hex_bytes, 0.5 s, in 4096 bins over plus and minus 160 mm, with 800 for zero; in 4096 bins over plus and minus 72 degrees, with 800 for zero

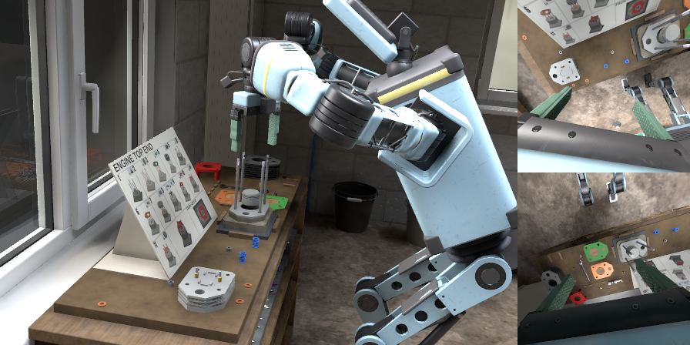R 119 272 1668, 0 100 0, -24 0 -97, 110. L 13 324 1287, 1 100 0, 70 -1 72, 110. Base. Camera 665, 2 29 96, 100 -7 0

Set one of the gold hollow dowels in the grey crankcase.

800800800800800800000800800800800800800000901A75785
